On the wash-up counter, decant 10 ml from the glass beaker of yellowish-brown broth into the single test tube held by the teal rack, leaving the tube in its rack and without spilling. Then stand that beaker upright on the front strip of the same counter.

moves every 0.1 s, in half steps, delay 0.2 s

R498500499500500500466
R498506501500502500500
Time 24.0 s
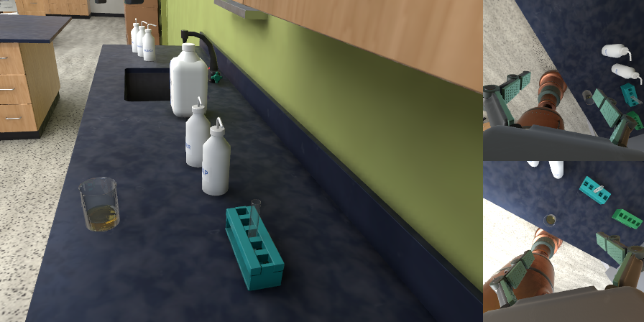C528 R448512388500600500587500450138e457477308 L404522483500600500587500450138e317471468

R495516505500506500500 L498500499
R490538512500512500500
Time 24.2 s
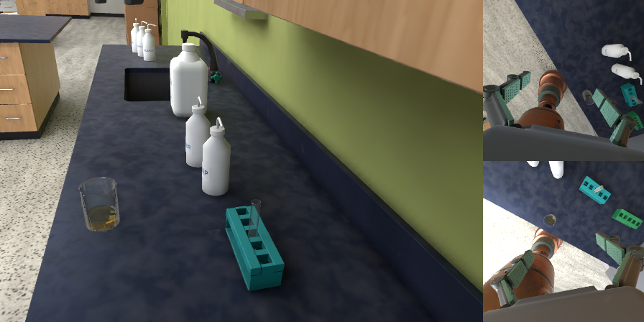C528 R447513388500600500587500450131e457478308 L404523483500600500587500450138e317471468

R482560518500520500500e514520508
R478584525500530500500e519526514
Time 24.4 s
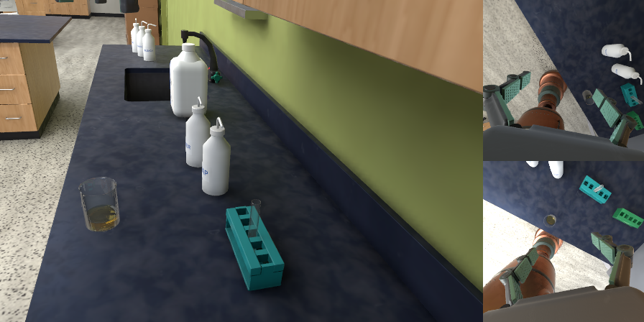C528 R447515389500600500585500447114e457478308 L404523482500600500587500450138e317471468

R475600528500536500500
R475610530502538501500
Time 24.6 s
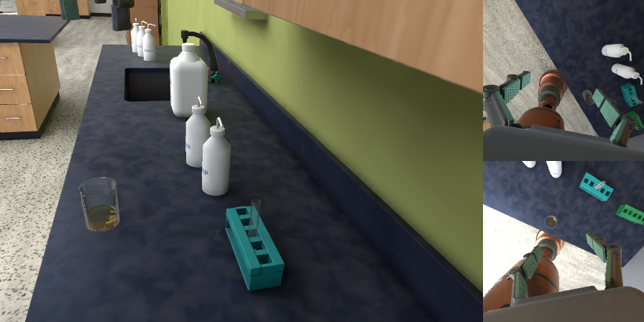C528 R445522391500600500580500440104e459480309 L404522482500600500587500450138e317471468

R473612530502540501500
R473612528502540501500
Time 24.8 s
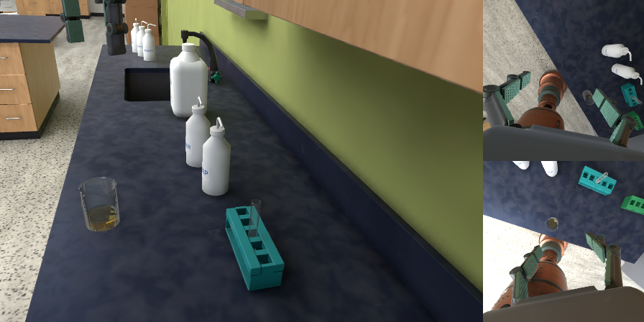C528 R443532394500600499572499431104e460481311 L404523483500600500587500450138e317471468

R476612526502542501500
R478612525502542501500
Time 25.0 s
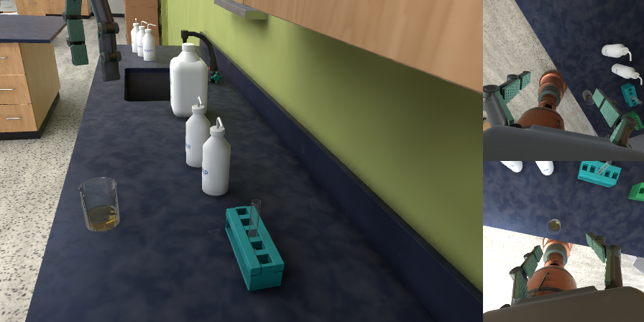C528 R440543397500600499563499422104e461482313 L404522482500600500587500450138e317471468

R481614524502542501500
R481612522502542501500e517512542
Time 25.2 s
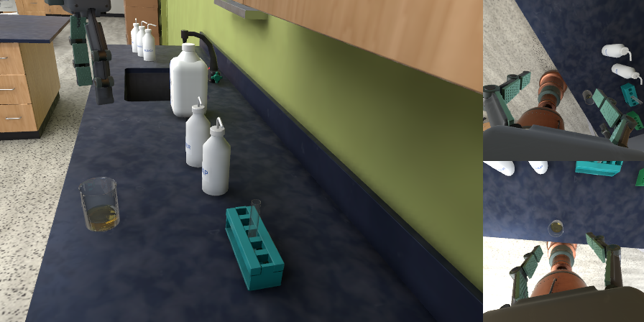C528 R438553399500600499552499415104e462482316 L404523483500600500587500450138e317471468

R484610520502542501500e520520545
R485606516502542501500e518516547
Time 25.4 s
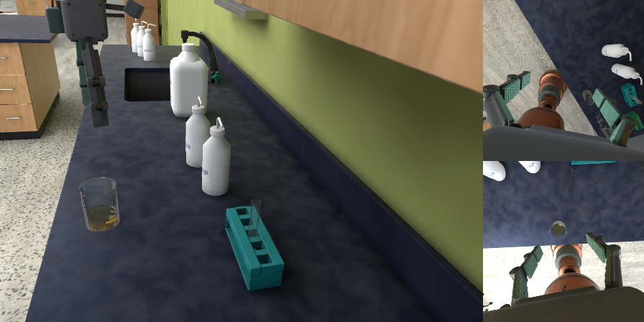C528 R437564401500600499540499408104e463482321 L404523482500600500587500450138e317471468

R487604515502542501500e513508549
R488598511502540501500e513514548
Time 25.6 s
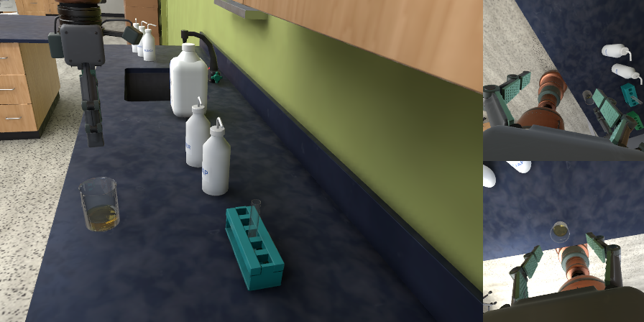C528 R435573403500600499528499404104e465484326 L404523483500600500587500450138e317471468

R491590510502536499500e516526544
R493570509502528499500
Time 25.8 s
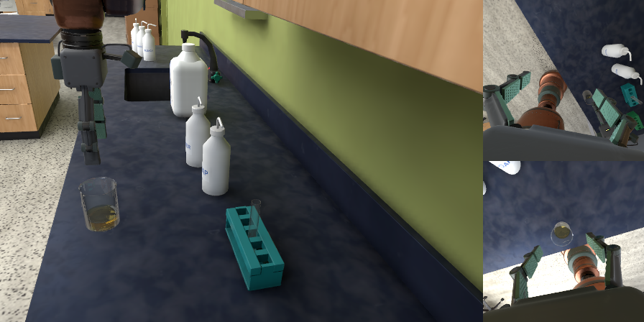C528 R434583404500600499515499401104e466484331 L404523483500600500587500450138e317471468

R496548505502518501500
R498526501502510501500
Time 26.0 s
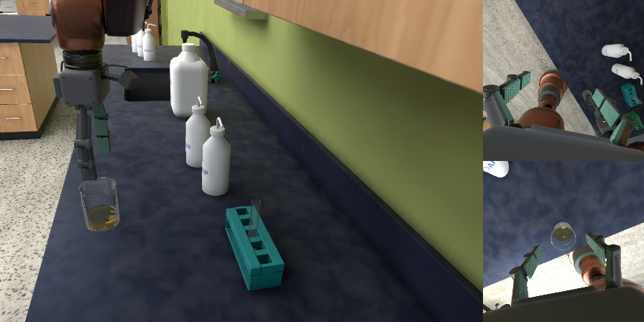C528 R434590405500600499505499400104e468487335 L404523483500600500587500450138e317471468

hold
hold
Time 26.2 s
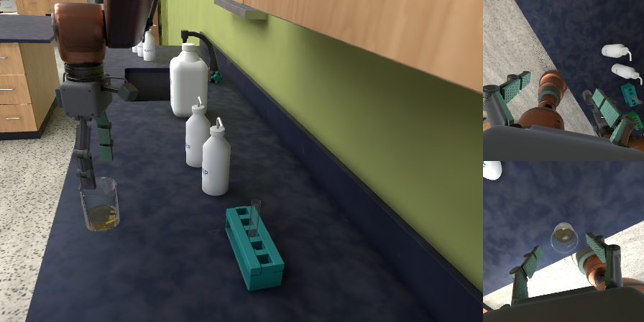C528 R434593405500600499501499400104e468488336 L404523483500600500587500450138e317471468

hold
R499500502
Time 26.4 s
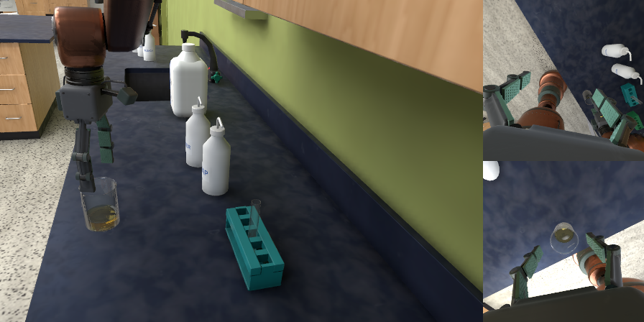C528 R433594405500600500500500400104e468488336 L404523483500600500587500450138e317471468

R500506500
R500516500
R500532500
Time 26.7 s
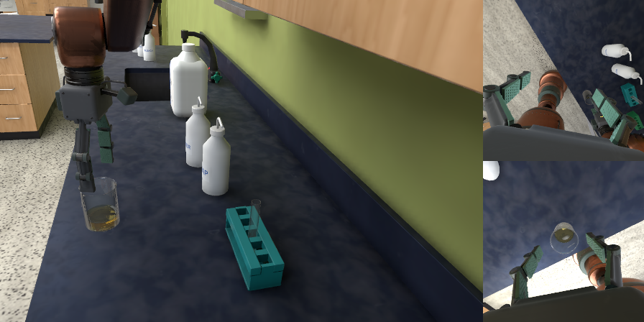C528 R433594405500600500501500400104e468488336 L404523483500600500587500450138e317471468

R498548499500500500486
R499558498
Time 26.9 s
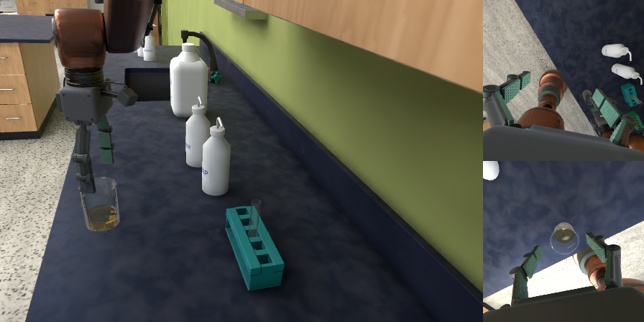C528 R433595405500600500501500400104e469489338 L404523483500600500587500450138e317471468

R498562499
R500558500e505516533
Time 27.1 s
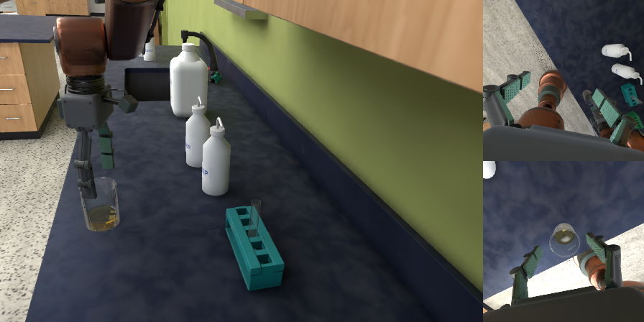C528 R433600405500600500501500400101e469491340 L404523483500600500587500450138e317471468

R500552500e503514532
R500540500e504510522
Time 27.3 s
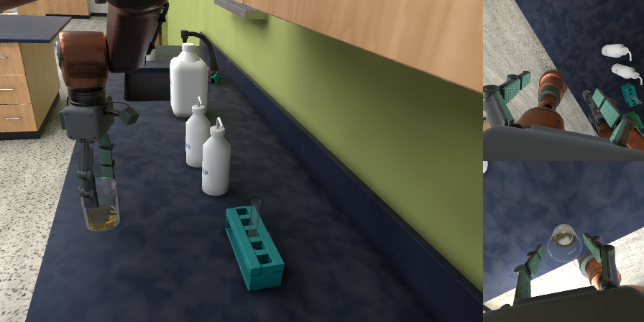C528 R433606405500600499501499400090e470492344 L404523483500600500587500450138e317471468

R498528499
hold
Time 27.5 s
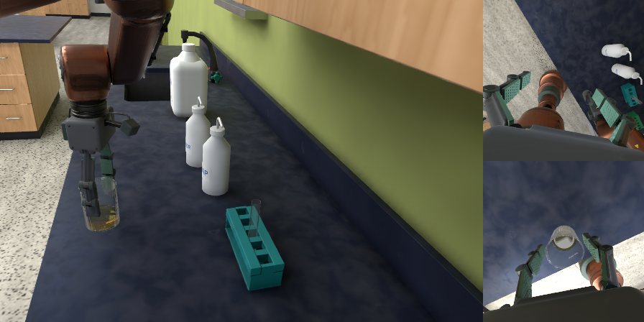C528 R433611405500600500501500400090e470493346 L404523483500600500587500450138e317471468

hold
hold
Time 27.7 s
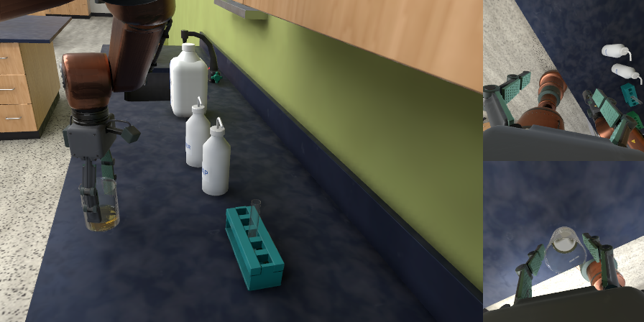C528 R433613405500600500501500400090e471494347 L404523483500600500587500450138e317471468

R500500500500500500460
R500500500500500500460
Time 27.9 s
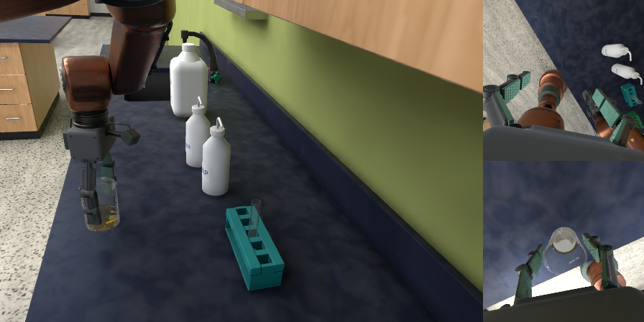C528 R433613405500600500501500400090e471494347 L404523483500600500587500450138e317471468

R500500500500500500460
R498498499500500500460
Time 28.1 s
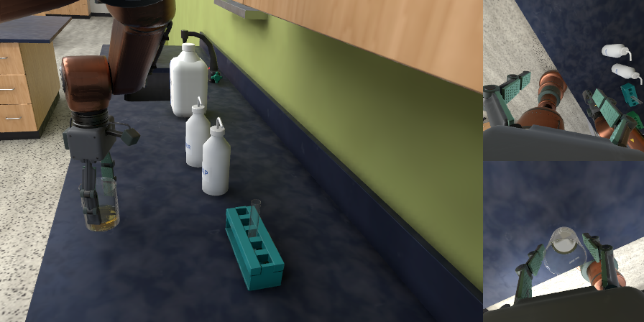C528 R433613405500600500501500400087e471494347 L404523483500600500587500450138e317471468

R498498499500500500460
R498498499500500500460
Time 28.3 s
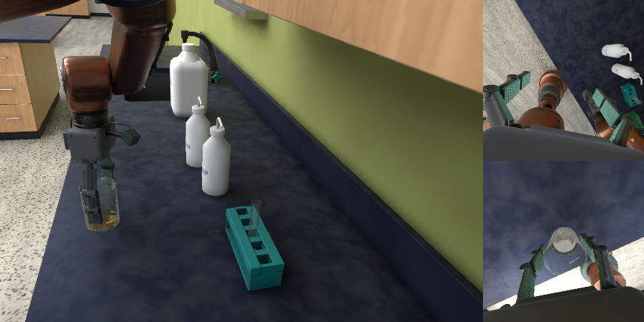C528 R433613405500600500501500400071e471494347 L404523483500600500587500450138e317471468

R500498500500500500490
R500498500500500500490
